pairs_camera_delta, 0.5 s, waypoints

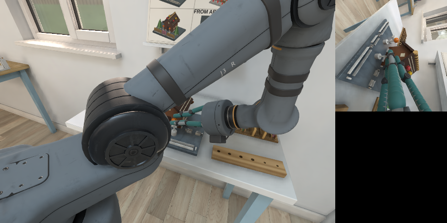R 33 34 557, -69 9 72, -61 -62 -50, 20. Base. Camera 1248, 1 -83 -56

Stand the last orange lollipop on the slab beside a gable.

position x=+1 y=+7 z=+5 rotation rx=-0.1 ry=+0.1 rz=+0.0 grip=-3 | base forward=+0 left=+0 turn_left=+0.0
